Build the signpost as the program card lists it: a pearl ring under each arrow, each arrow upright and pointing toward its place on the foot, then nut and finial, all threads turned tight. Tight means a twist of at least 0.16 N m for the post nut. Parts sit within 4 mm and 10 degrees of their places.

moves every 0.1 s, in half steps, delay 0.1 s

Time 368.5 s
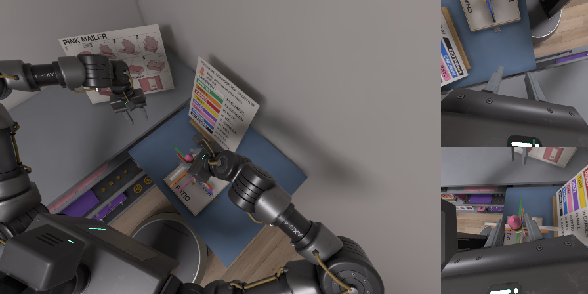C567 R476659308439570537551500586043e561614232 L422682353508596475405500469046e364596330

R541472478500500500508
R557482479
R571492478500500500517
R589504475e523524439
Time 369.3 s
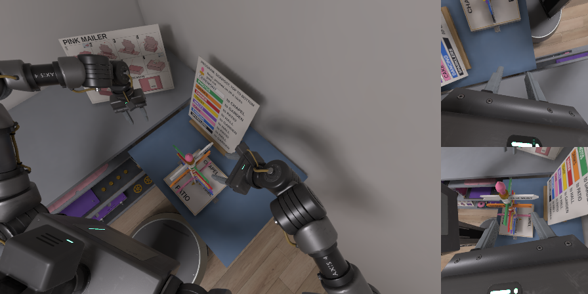C567 R506655298439570536551500586076e569622210 L422682353508596475405500469046e364596330

R587510477500500500504
R567508482
R547506488
R524502495498500498500
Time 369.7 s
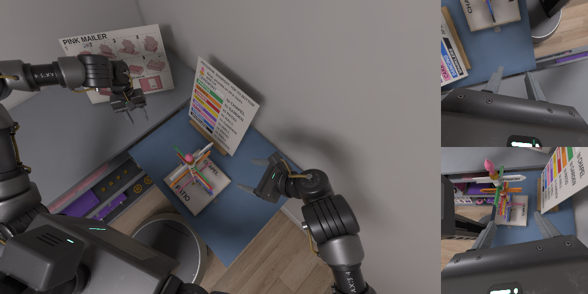C567 R523657294439570537551500586080e570626204 L422682353508597475405500469046e364596330

hold
R500500500
hold
hold
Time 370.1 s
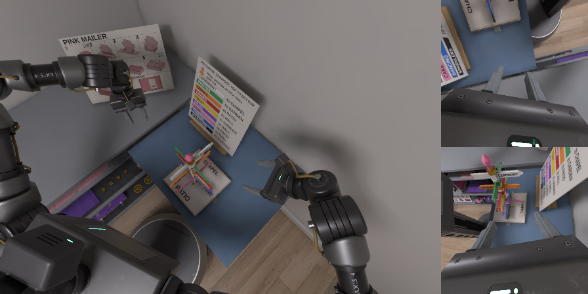C567 R525657294439571536551500586080e570625204 L422682353508596475405500469046e364596330

hold
hold
hold
hold
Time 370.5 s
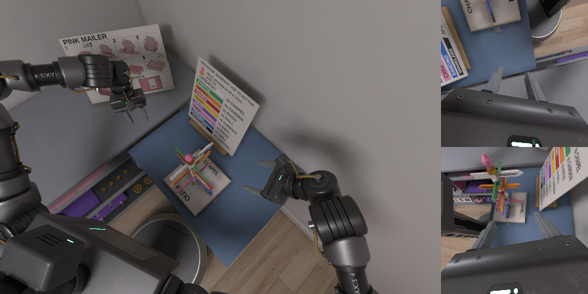C567 R525657293439571536551500586080e570625204 L422682353508597475405500469046e364596330

hold
hold
hold
hold
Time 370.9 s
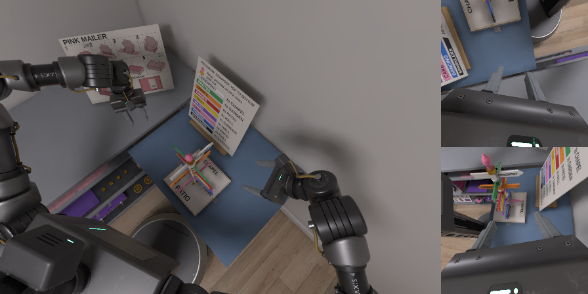C567 R525657293439571536551500586080e570625204 L422682353508597475405500469046e364596330

done
